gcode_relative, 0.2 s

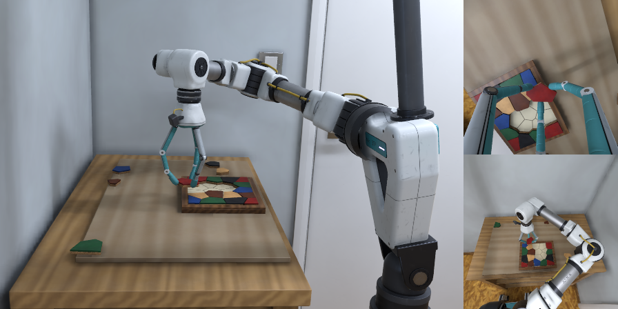R 509 -225 76, 0 0 -100, 54 -84 0, 41, tips 0 -27 199, 24 13 199, -23 13 199. Base. Camera 550 1040 476, -12 -96 -25, -99 11 4

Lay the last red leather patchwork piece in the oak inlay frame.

G91 G1 X-20.7 Y-12.4 Z0.3 A-0.2 B0.5 C-17.4 S26.3
